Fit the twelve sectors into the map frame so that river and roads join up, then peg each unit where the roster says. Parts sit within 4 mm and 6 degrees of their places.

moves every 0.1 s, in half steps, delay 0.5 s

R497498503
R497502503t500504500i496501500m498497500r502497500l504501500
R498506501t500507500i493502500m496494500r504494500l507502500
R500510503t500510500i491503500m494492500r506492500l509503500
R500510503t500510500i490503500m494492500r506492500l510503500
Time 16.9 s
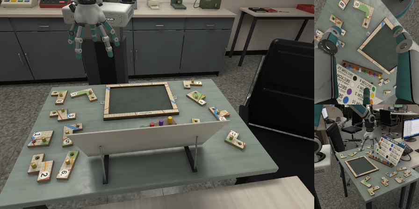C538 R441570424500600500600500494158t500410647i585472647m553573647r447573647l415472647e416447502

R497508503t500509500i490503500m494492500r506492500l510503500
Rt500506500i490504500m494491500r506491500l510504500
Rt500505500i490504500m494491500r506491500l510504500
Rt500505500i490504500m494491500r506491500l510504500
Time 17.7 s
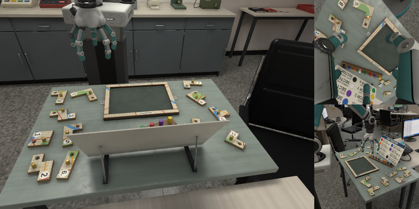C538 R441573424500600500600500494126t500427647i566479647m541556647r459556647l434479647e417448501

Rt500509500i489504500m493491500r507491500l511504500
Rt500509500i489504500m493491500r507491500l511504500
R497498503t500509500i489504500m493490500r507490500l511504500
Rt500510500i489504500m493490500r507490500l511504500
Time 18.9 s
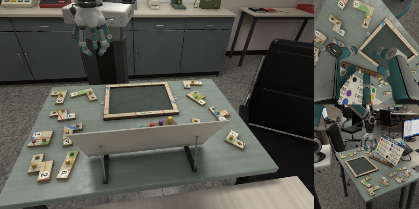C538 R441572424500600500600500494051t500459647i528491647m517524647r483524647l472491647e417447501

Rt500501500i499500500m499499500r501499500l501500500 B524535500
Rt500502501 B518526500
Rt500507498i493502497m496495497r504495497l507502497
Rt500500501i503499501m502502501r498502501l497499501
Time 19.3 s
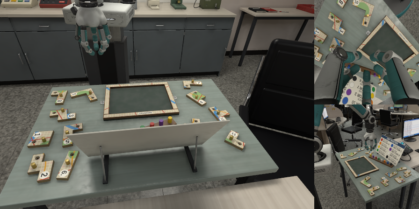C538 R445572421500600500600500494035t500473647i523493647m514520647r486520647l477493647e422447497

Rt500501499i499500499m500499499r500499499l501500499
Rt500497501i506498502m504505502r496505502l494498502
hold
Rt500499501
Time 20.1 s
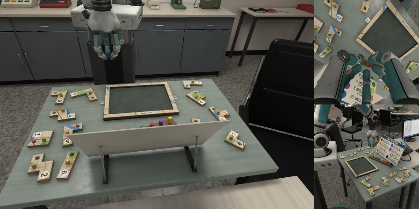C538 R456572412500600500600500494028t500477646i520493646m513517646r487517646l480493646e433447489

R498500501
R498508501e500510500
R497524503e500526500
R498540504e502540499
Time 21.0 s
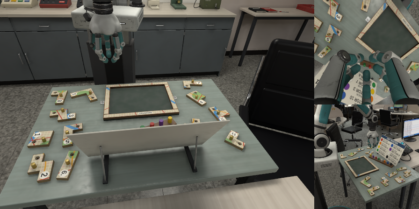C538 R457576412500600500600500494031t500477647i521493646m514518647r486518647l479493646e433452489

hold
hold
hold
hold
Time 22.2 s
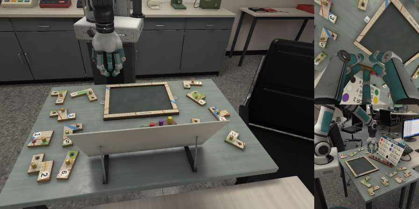C538 R455589413500600500599500485031t500477647i521493646m514518647r486518647l479493646e432463489

R466536528498570501500
R466534528500570500500
R468534530500570500500
R466534528500570500500
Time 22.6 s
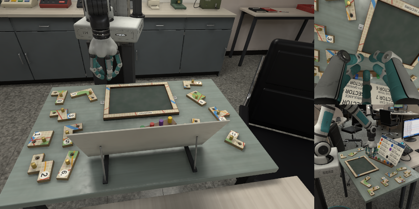C538 R449598419500600500579500438031t500477647i521493646m514518647r486518647l479493646e431463488

R466532528500570500500
R466530528500570500500
R468528530498568501500
R468528530498568501500
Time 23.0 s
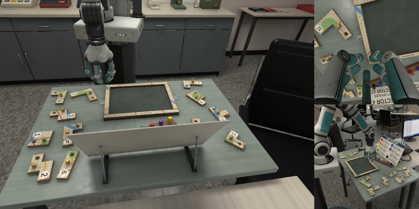C538 R442606425500600500537501407030t500477647i521493646m514518647r486518647l479493646e429464487

R466528531500570500500
R466526528500570500500
R466522528500570500500
R466520528500570500500
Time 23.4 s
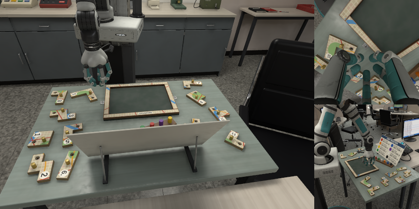C538 R435613430500600500486500401030t500477647i521493646m514518647r486518647l479493646e428464484

R466520528498570501500
R466518528498568501500
R472512526500558500500
R478510521500546500500
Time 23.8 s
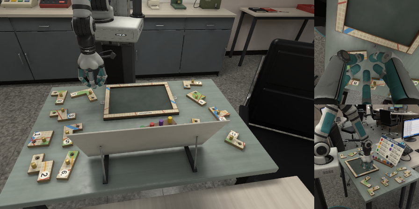C538 R429618436500600500444500417030t500477647i521493646m514518647r486518647l479493646e425466482

R485520513500532500500
R491530508500518500500
R495522504
hold
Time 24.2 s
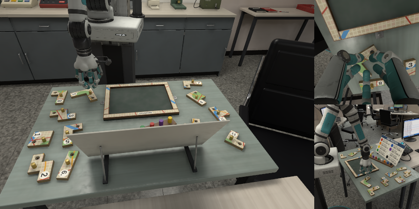C538 R422623441500600500411500455030t500477647i521493646m514518647r486518647l479493646e422466481

R498498501498500501500
hold
hold
R498514501t500502500i499500501m498498500r502498500l501500501
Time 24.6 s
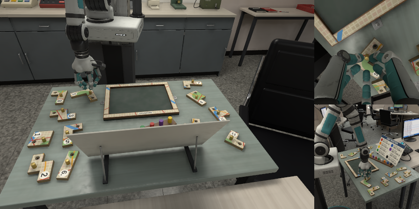C538 R420628444500600501403500474030t500477647i521493646m514518647r486518647l479493646e421469476

R500530503t500505500i496501501m496496500r504496500l504501501
R498534504t500505500i496502500m496495500r504495500l504502500
R498526501t500505500i494502500m496495500r504495500l506502500
R498514501t500505500i494502500m497495500r503495500l506502500
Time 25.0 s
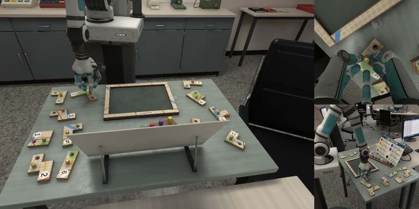C538 R420628444500600500403500474030t500477647i521493646m514518647r486518647l479493646e421469476

Rt500505500i494502500m496495500r504495500l506502500
Rt500505500i494502499m496495499r504495499l506502499
R498498504t500505500i494502499m496494499r504494499l506502499
Rt500501500i498501499m498498499r502498499l503501499
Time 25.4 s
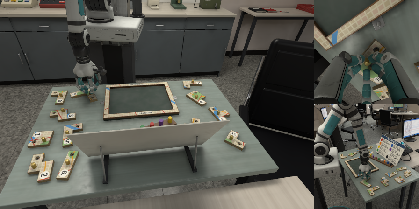C538 R420634444499600500403500474021t500481647i518494647m510515647r490515647l482494647e421473469

Rt500506496i490503494m494491494r506491494l509503494
Rt500512492i483506488m489485488r511485488l517505489
R498500501t500516490i478507485m486481484r514481484l521507485
Rr513482485
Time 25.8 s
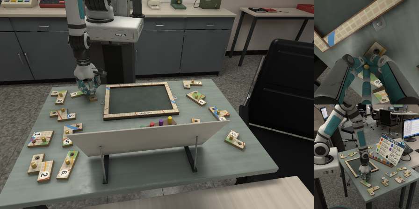C538 R420635443499600500403500474010t500486647i513496647m508510648r493510648l487496647e421474469

hold
R498494501
R498478501
R500460503499498498500
R503450500499492498500
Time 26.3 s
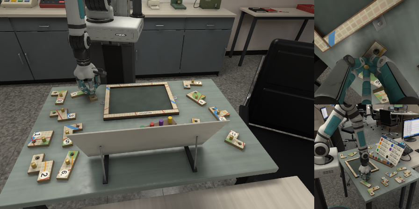C538 R420635444499600500403500474007t500488646i511496647m507509647r494509647l489496646e421474469

R506450495500482500500
R514460488501464502500
R521472485500448500500
R526484481500436500500
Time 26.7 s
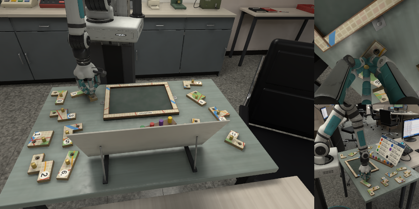C538 R420632443500600500403500474007t500488646i511496647m506509647r494509647l489496646e421471473

R526494478500428500500
R529498478502426499500
R530498477502426499500
R529498478500424500500
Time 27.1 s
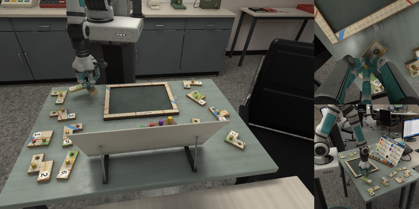C538 R422623442500600500410499456007t500488646i511496647m506509647r494509647l489496646e423466481

R530500480499424498500
R530498480499424498500
R529498478500426500500
R529498478500426500500
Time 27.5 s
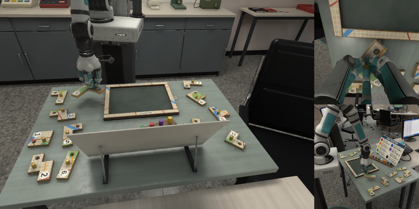C538 R428622437500600500445500417007t500488646i511496647m506509647r494509647l489496646e426467479

R529498478499424498500
R529498478499424498500
R529498478500424500500
R529498478500424500500
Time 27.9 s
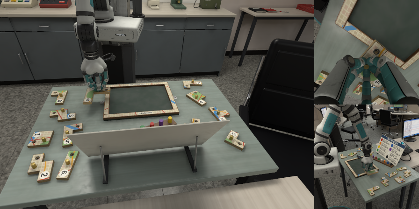C538 R436622431500600500505500400007t500488646i511496647m506509647r494509647l489496646e429469477

R529498478500426500500
R529498478499426498500
R529500481499426498500
R524504482500436500500l520506487
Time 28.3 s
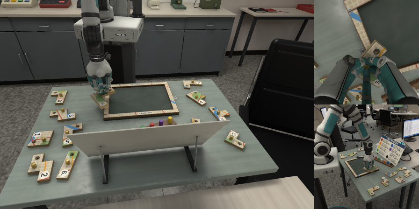C538 R442622427500600500552500414007t500488646i511496647m506509647r494509647l489496646e432470475

R520512486500448500500
R512526492499466498500
R506532495499482498500
R500522500500492500500
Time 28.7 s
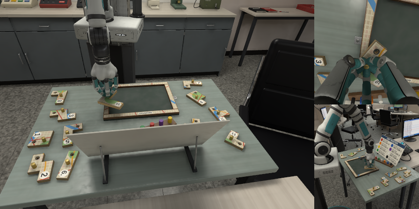C538 R448622422500600500589500455007t500488646i511496647m506509647r494509647l489496646e436472472

hold
R500496503
hold
hold
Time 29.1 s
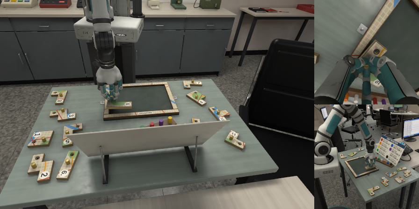C538 R452626419500600500599500487007t500488646i511496647m506509647r494509647l489496646e438476468

hold
R500502503497498497500
R503504503498498494500
hold
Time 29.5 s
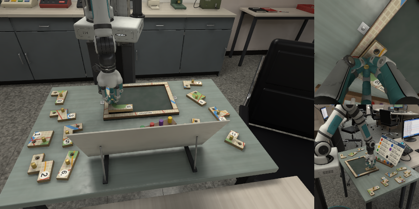C538 R453628419500600500599500489007t500488646i511496647m506509647r494509647l489496646e438477467

R500500503
R500506503
R500512503
R498514501
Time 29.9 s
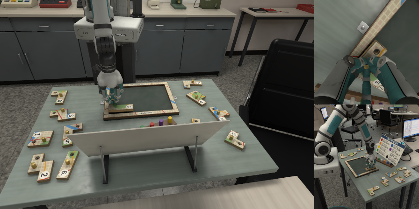C538 R453629419502600499599498490007t500488646i511496647m506509647r494509647l489496646e438477467

R497512503
R496508498
R495502497
R496500498
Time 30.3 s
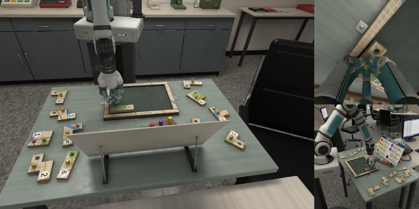C538 R453631419502600499599498490007t500488646i511496647m506509647r494509647l489496646e439478466

R497498500
hold
hold
hold
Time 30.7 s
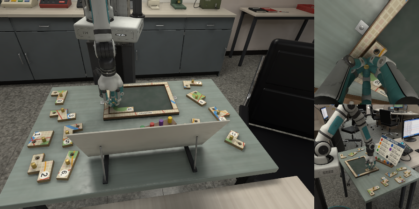C538 R453633419502600499599498490007t500488646i511496647m506509647r494509647l489496646e439480464

R498500501t500512493i484504490m490486490r510487490l515504491
R498502501t500504498i494501497m497495497r504495497l505501497
Rt500499500i501500500m500501500r499500500l499500500
Rr500501500
R498500501t500499500m500501500r499501500l499500500
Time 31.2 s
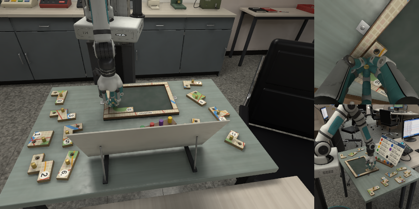C538 R453633419502600499599498490007t500488646i511496647m506509647r494509647l489496646e439480464

R498498501i500500499m500500499
R498494501t500497499i502499499m501502499r498502499l497499499
R498488501t500493499i506498499m505507499r496506499l494498500
R497470503t500490499i510497499m507509499r494508499l491497500
R498454504t500494500i507498500m505507500r495507500
R506456508500498500500
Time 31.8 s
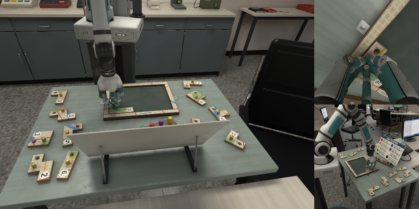C538 R453633418502600499599498490011t500485647i514496647m508511648r493510647l487496647e439480464

R517470514500496500500i501500501m500501501
R535486523500492500500
R551494533500488500500
R569498544501482502500i499500500
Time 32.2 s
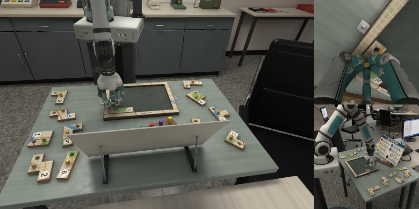C538 R453629418502600499599498490026t500477646i520493646m512517646r489516646l481494646e438476468

R582498554501480502500
R596498561500478500500
R601498564502476499500
R604498567502474499500
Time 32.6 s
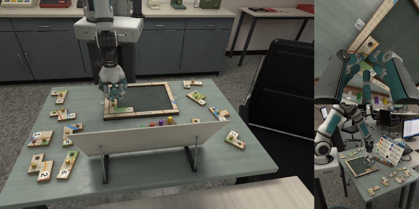C538 R460624423502600499600498495031t500476646i523493647m513519647r486519646l478493647e441474472

R605498566500474500500
R605498566500476500500
R605500566502476499500
R605498566502474499500
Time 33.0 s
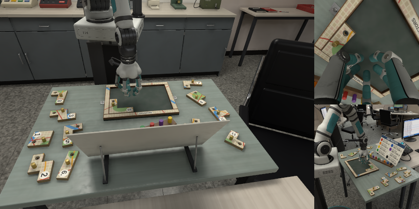C538 R477624433501600499600499509031t500477646i522493647m513519647r486519646l478493647e451473478

R604498567502474499500
R604498567502476499500
R605500566502476499500
R605498566500474500500
